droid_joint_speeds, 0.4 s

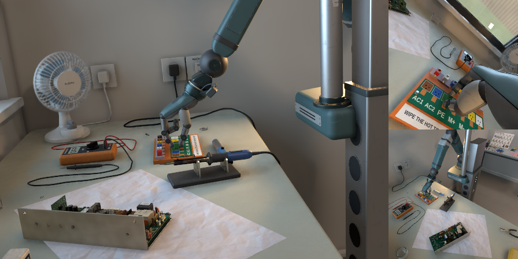R joints -83 30 117 -5 5, 108 546 30, -5 3 -100, 19 98 2, 1, tips 16 35 124, 16 58 124, 6 45 62. Torso joints 491. Base. Camera -1140 653 417, 95 -12 -27, -15 -98 -9

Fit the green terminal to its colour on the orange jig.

[0.00, 0.01, 0.00, -0.01, 0.00, 1.00, 0.000, 0.000, 0.000, 0.000, 0.000, 0.000, 0.000, 0.000, 0.000, 0.000, 0.000, 0.000, 0.000]
